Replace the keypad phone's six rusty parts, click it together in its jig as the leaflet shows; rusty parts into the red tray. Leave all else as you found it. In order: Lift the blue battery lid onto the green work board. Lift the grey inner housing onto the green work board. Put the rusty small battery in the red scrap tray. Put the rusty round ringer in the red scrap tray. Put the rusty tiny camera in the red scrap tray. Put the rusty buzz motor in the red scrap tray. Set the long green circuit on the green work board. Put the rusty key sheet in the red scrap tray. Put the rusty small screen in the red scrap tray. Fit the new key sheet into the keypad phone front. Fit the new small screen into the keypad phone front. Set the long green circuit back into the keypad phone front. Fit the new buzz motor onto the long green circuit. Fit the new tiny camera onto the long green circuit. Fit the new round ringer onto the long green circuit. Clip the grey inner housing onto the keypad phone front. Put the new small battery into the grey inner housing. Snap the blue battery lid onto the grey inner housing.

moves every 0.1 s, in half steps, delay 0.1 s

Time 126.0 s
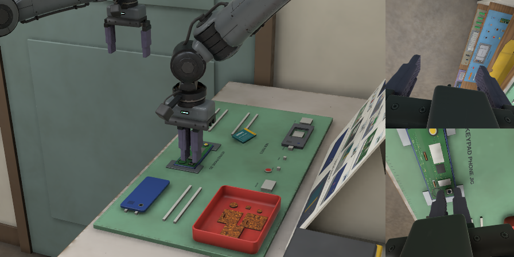C526 R496658542500600500592500460015e552542509 L454636654500600500593500463094e385591596

hold
R504492498500502500506
R515486496500506500500
R547486491500518500500
R580492487500528500500
R606496480500538500500
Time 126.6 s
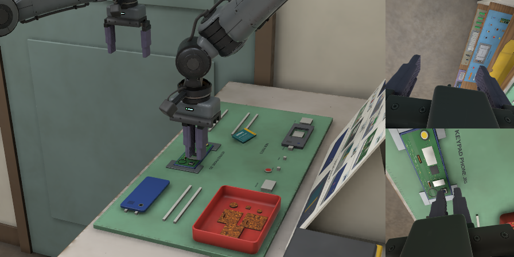C526 R501655541500600500589500454020e553537507 L454636654500600500593500463094e385591596

R618498480500544500500
R616500480500542500500
R602500483500538500500
R568500489500526500500
R535500495500514500500
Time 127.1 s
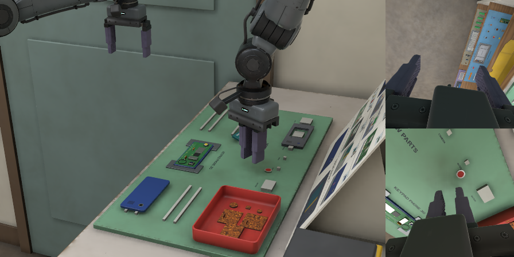C526 R531655536500600500566500424021e555521503 L454636654500600500593500463094e385591596

R513504499
R503508499
R500510500
R500508500
hold
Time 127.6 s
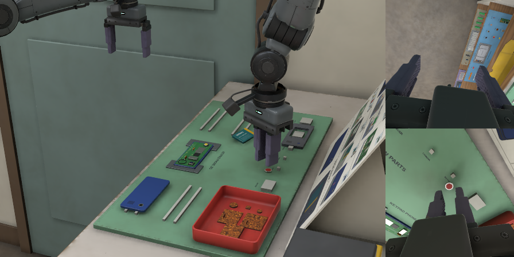C526 R535656535500600500561500421021e555521502 L454636654500600500593500463094e385591596

hold
hold
R498510499
R498520499
R498520499
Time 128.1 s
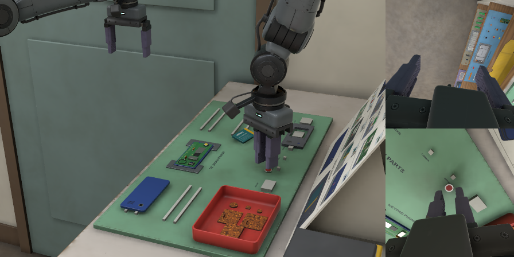C526 R535658535500600500561500421021e555522503 L454636654500600500593500463094e385591596

R499514497
R498510499
R500508500
R500506500
hold
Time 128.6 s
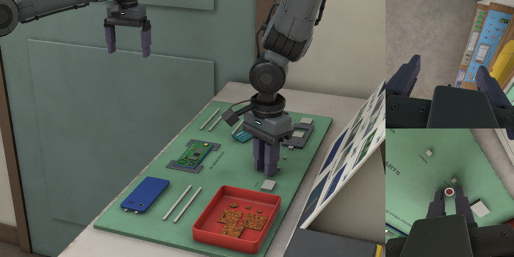C526 R535662535500600500561500421021e555525503 L454636654500600500593500463094e385591596

R500502500
hold
R500500500
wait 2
R500500500500500500497
R500500500500500500496
hold
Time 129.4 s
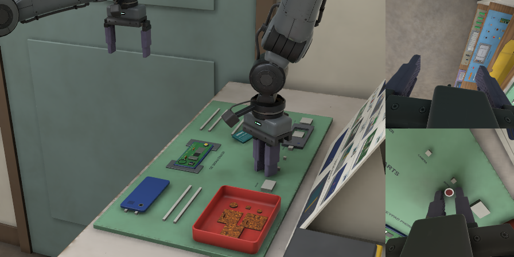C526 R535662535500600500561500421021e555526504 L454636654500600500593500463094e385591596

R500500500500500500497
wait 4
R500498500
R500496500
R500488500
R499480502
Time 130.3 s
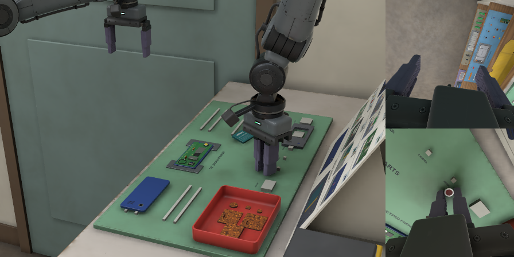C526 R535662535500600500561500421015e555525503 L454636654500600500593500463094e385591596

R485474504500502500500
R460472509500506500500
R430478513500512500500
R400490519500516500500
R382498523500520500500
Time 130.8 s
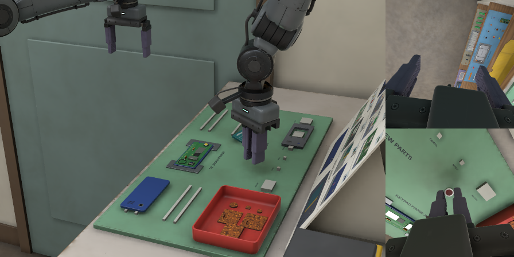C526 R526655537500600500557500418015e555523503 L454636654500600500593500463094e385591596

R375500526500520500500
R385500526500518500500e488574528
R399500520500516500500e484572530
R425506517500512500500e484560523
R458516508500508500500
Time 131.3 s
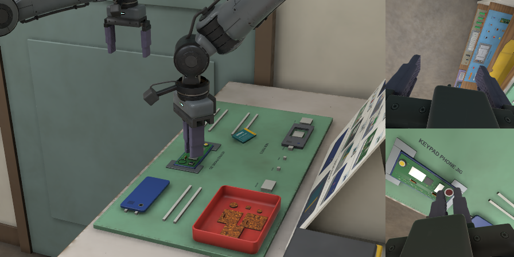C526 R495655543500600500541500409015e552541509 L454636654500600500593500463094e385591596

R486520503
R497516501
R500510500
hold
hold
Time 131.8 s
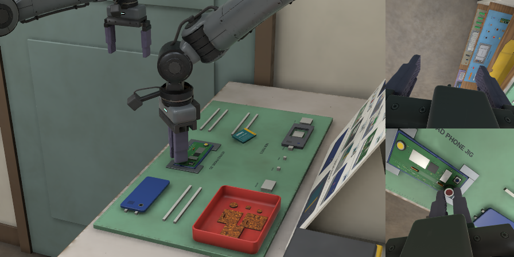C526 R490659545500600500538500408015e550548511 L454636654500600500593500463094e385591596

hold
R498502499495500511500
R498504499491500520500
R502502501491500523500
R502502501491500523500
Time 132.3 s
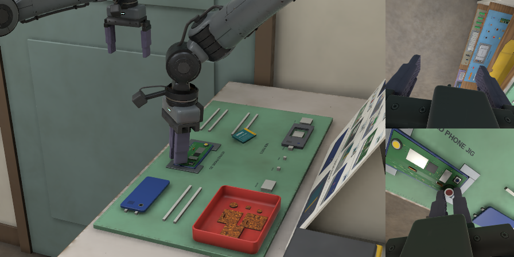C526 R489659544491599496538500408015e550547511 L454636654500600500593500463094e385591596

R500502500491500516500
R500502500
R500502500499500502500
R503500499
R503500502
